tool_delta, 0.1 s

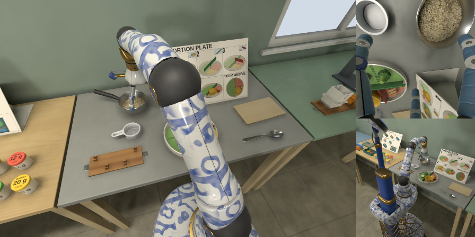R -161 488 556, -2 100 8, 34 -7 94, 142, tips 0 -82 147, 71 41 147, -71 41 147. Base. Head -15 49. Camera 632, 0 76 65, 100 0 0

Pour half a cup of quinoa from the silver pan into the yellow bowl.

R550521505499504516500t500501500i500500500m500500500
